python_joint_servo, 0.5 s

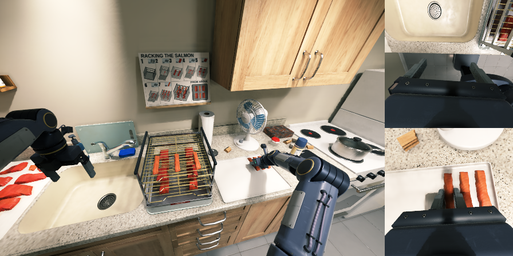R joints 40 49 6 66 12 27 -57, 626 -528 201, 60 4 -80, 6 -100 0, 26. L joints 14 8 7 78 -21 91 -8, 418 369 494, 0 0 -100, 0 -100 0, 110. Torso joints 581. Base. Head -8 32. Camera 62 -13 887, 84 -12 -53, -14 -99 0
right.servo_j([0.694, 0.849, 0.103, 1.152, 0.215, 0.470, -0.992])
right.gripper.move(0.026)
left.servo_j([0.247, 0.143, 0.129, 1.367, -0.368, 1.587, -0.131])
left.gripper.move(0.110)
torso.move(0.581)
base.move(0.000, 0.000, 0.000)
head.move(-0.139, 0.560)

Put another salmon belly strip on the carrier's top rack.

right.servo_j([0.655, 0.760, 0.075, 1.186, 0.203, 0.519, -0.941])
right.gripper.move(0.024)
